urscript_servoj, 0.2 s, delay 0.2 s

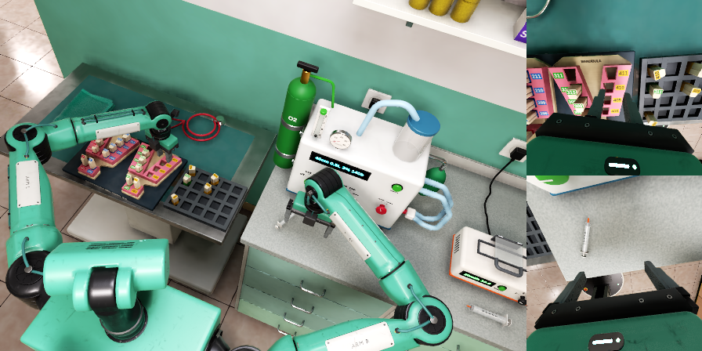R joints 104 55 -88 114 -77 99 -121, 512 -264 258, 0 0 -100, 0 -100 0, 110. L joints 93 45 -99 86 93 -82 26, 661 298 95, 0 -1 -100, -24 -97 1, 33. Torso joints 532. Camera -79 -243 1248, 57 13 -81, 36 -93 11
servoj([1.8229, 0.9663, -1.5369, 1.9827, -1.3427, 1.7326, -2.1041]) # right
rq_move(0) # right
servoj([1.6147, 0.7938, -1.7312, 1.5021, 1.6158, -1.4394, 0.4564]) # left
rq_move(178) # left
set_torso([0.532])

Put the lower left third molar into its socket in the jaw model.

servoj([1.8283, 0.9648, -1.5340, 1.9803, -1.3369, 1.7384, -2.1036]) # right
servoj([1.6082, 0.6611, -1.7358, 1.5391, 1.6097, -1.4278, 0.5818]) # left
set_torso([0.528])
